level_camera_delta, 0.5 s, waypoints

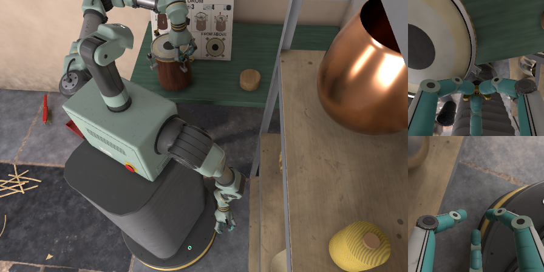R 41 1506 372, 3 91 -42, -95 15 27, 36, tips 0 -26 146, 22 13 147, -22 13 147. L -129 851 936, 0 100 0, 98 0 21, 10, tips 0 14 131, 10 -5 131, -12 -7 130. Base. Camera 1839, -4 85 53, 100 4 0

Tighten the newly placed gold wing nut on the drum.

R500500500500500500501t500500501i501500500m500500500 L500499500500530500490t500495497i492504494m510505494 B500500501
